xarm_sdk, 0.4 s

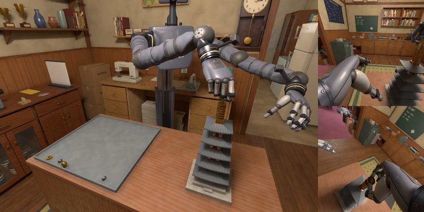R 742 -63 374, 3 15 -99, 99 -13 1, 11, tips 17 28 106, 18 64 108, 7 45 63, -10 43 55, -22 42 51. L 787 144 293, 3 -70 -71, -93 24 -28, 96, tips 15 12 123, 21 -106 124, 4 -106 125, -13 -107 122, -28 -104 102. Base. Camera 1151 -387 580, -88 23 -42, 26 97 -1
right.set_servo_cartesian([742.2, -62.5, 374.4, 179.4, -9.0, 82.5])
right.set_gripper_position(99)
right.move_thumb(17.2, 28.5, 106.4)
right.move_index(17.6, 63.9, 108.0)
right.move_middle(6.6, 45.5, 62.9)
right.move_ring(-9.8, 43.2, 55.4)
right.move_little(-22.1, 41.8, 50.8)
left.set_servo_cartesian([786.7, 144.5, 293.2, -158.8, -40.1, -118.5])
left.set_gripper_position(850)
left.move_thumb(15.1, 12.0, 123.1)
left.move_index(21.1, -105.7, 124.2)
left.move_middle(4.0, -106.2, 125.3)
left.move_ring(-12.5, -106.9, 121.5)
left.move_little(-28.1, -104.4, 102.2)
base.move(0.0, 0.0, 0.0)

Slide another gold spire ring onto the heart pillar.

right.set_servo_cartesian([741.7, -61.1, 360.8, 179.3, -10.0, 82.5])
right.set_gripper_position(0)
right.move_thumb(16.9, 31.0, 104.6)
right.move_index(18.7, 57.7, 105.5)
right.move_middle(6.6, 44.7, 63.6)
right.move_ring(-9.9, 43.5, 55.3)
right.move_little(-21.8, 41.8, 50.8)
left.set_servo_cartesian([786.5, 144.8, 293.3, -158.8, -40.2, -118.5])
